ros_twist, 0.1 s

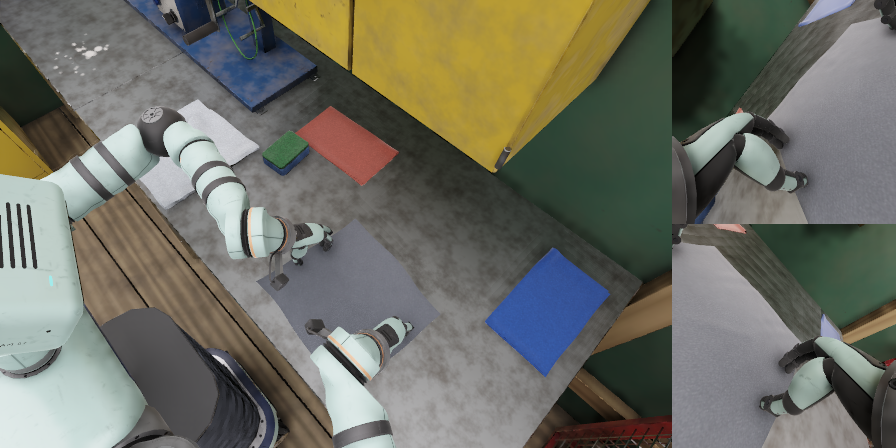R 474 -283 16, 0 0 -100, 99 -13 0, 46, tips 13 10 105, 18 69 105, 3 68 105. L 497 -67 17, 1 0 -100, -99 13 -1, 46, tips 12 -10 105, 18 -68 105, 4 -69 105. Camera 302 -350 738, 33 36 -87, 73 -69 -1

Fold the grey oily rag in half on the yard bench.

right_twist: {linear: {x: -0.001, y: 0.001, z: -0.007}, angular: {x: 0.00, y: 0.00, z: 0.00}}
right_gripper: {position: 0.046}
right_thumb: {thumb_x: 0.000, thumb_y: 0.000, thumb_z: 0.000}
right_index: {index_x: 0.000, index_y: 0.000, index_z: 0.000}
right_middle: {middle_x: 0.000, middle_y: 0.000, middle_z: 0.000}
left_twist: {linear: {x: -0.007, y: 0.003, z: -0.012}, angular: {x: 0.00, y: 0.00, z: 0.00}}
left_gripper: {position: 0.046}
left_thumb: {thumb_x: 0.000, thumb_y: 0.000, thumb_z: 0.000}
left_index: {index_x: 0.000, index_y: 0.000, index_z: 0.000}
left_middle: {middle_x: 0.000, middle_y: 0.000, middle_z: 0.000}
